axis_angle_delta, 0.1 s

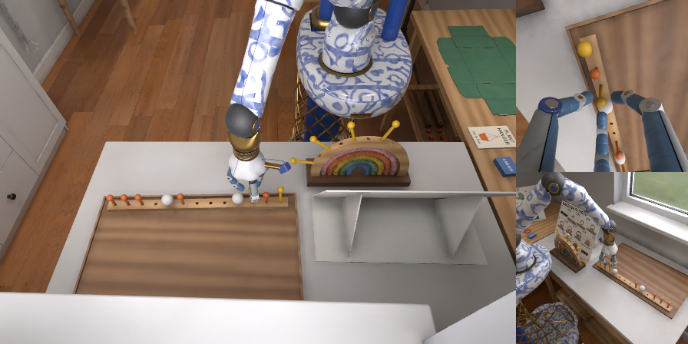R 456 -271 92, 1 0 -100, 74 -67 1, 31, tips 0 -24 146, 20 12 146, -21 12 146. Base. Camera 945 -197 836, -59 -6 -81, -4 100 -4

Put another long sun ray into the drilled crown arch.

position: -0.1 0.1 -1.7; rotation: -0.54 -0.83 0.17 0.1; gripper: 2.4; thumb: 0.0 0.4 0.0; index: -0.4 -0.2 0.0; middle: 0.4 -0.2 0.0
base: 0.0 0.0 0.0
